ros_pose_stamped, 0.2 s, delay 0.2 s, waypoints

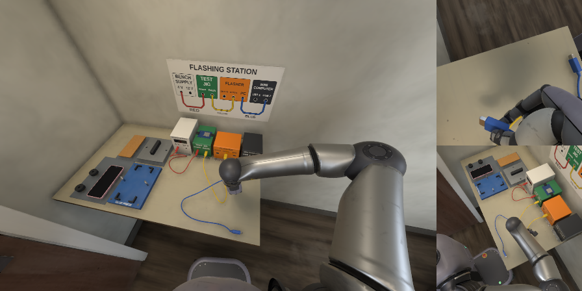R 429 -45 86, 76 7 -65, -61 -25 -75, 1, tips 13 29 104, 14 47 105, 5 37 55, -8 36 48. Base. Camera 129 3 622, 67 4 -75, 5 -100 0
pose: {position: {x: 0.4288, y: -0.0452, z: 0.0858}, orientation: {x: -0.726, y: 0.544, z: -0.312, w: 0.282}}
gripper: {position: 0.0009}
thumb: {thumb_x: 0.0134, thumb_y: 0.0285, thumb_z: 0.1043}
index: {index_x: 0.0135, index_y: 0.0466, index_z: 0.1054}
middle: {middle_x: 0.0053, middle_y: 0.0374, middle_z: 0.0548}
ring: {ring_x: -0.0082, ring_y: 0.0355, ring_z: 0.0481}
base: {forward: 0.0000, left: 0.0000, turn_left: 0.000}

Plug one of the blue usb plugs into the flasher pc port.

pose: {position: {x: 0.5018, y: -0.0446, z: 0.0688}, orientation: {x: -0.686, y: 0.402, z: -0.312, w: 0.521}}
gripper: {position: 0.0007}
thumb: {thumb_x: 0.0148, thumb_y: 0.0388, thumb_z: 0.1009}
index: {index_x: 0.0155, index_y: 0.0351, index_z: 0.1009}
middle: {middle_x: 0.0053, middle_y: 0.0375, middle_z: 0.0524}
ring: {ring_x: -0.0082, ring_y: 0.0355, ring_z: 0.0479}
base: {forward: -0.0002, left: 0.0000, turn_left: 0.000}
